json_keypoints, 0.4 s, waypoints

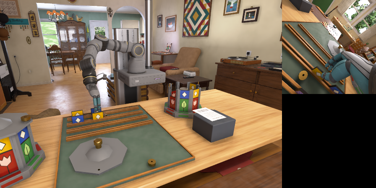R 464 -366 75, 0 0 -100, 100 -3 0, 18, tips 13 24 105, 18 55 106, 3 55 105. Base. Camera 1210 -458 381, -87 37 -32, 40 92 -2
{"arm": {"points": [464.0, -365.7, 194.6, 445.3, -365.3, 74.6, 483.0, -366.5, 74.6], "thumb": [12.9, 24.5, 104.6], "index": [17.7, 55.0, 105.8], "middle": [3.3, 54.6, 105.4]}, "base": [0.0, 0.0, 0.000]}

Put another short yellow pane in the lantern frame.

{"arm": {"points": [464.1, -364.6, 173.9, 452.1, -364.5, 53.9, 476.5, -365.1, 53.9], "thumb": [12.9, 30.5, 104.6], "index": [17.7, 45.4, 105.5], "middle": [3.3, 47.8, 105.4]}, "base": [0.1, -0.1, 0.000]}
